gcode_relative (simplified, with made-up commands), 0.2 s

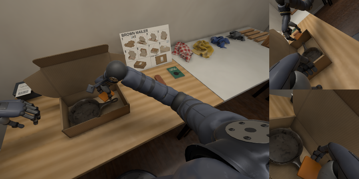R 524 -65 931, 0 0 -100, 93 37 -1, 51, tips 15 11 124, 23 76 125, 6 77 125, -10 43 56, -22 42 51. L 497 262 943, 0 0 -100, 5 100 0, 33, tips 14 -23 124, 20 -71 125, 4 -71 125, -13 -72 122, -28 -74 109. Base. Head -26 48. Camera 121 -35 1381, 60 -29 -74, -44 -90 0

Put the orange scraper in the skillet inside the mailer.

T1 G91 G1 X7.4 Y55.1 Z-0.4 A-0.2 B0.2 C3.4 S35.8
T2 G91 G1 X0.0 Y0.0 Z0.0 A0.0 B0.0 C0.0 S33.6
